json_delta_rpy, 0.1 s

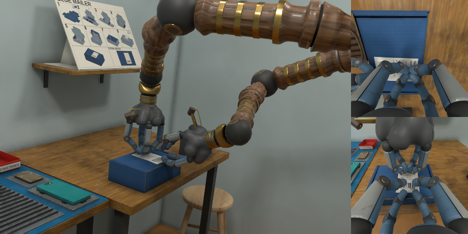R 675 55 907, 88 -4 -47, -36 -69 -62, 27, tips 0 -23 179, 23 0 179, 0 23 179, -23 0 179. L 775 58 884, 1 1 -100, 71 71 1, 4, tips 0 13 171, 12 0 171, 0 -11 172, -11 1 172. Base. Camera 54 1140 1309, 47 -85 -21, -86 -50 11

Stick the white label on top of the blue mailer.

{"right": {"position": {"x": -1.7, "y": 0.2, "z": 0.3}, "rotation": {"roll": 0.0, "pitch": 0.3, "yaw": 0.0}}, "left": {"grip": 0.15, "thumb": {"thumb_x": 0.0, "thumb_y": 7.1, "thumb_z": 3.9}, "index": {"index_x": 7.8, "index_y": 0.2, "index_z": 4.1}, "middle": {"middle_x": 0.2, "middle_y": -8.5, "middle_z": 4.2}, "ring": {"ring_x": -8.5, "ring_y": 0.4, "ring_z": 4.2}}}
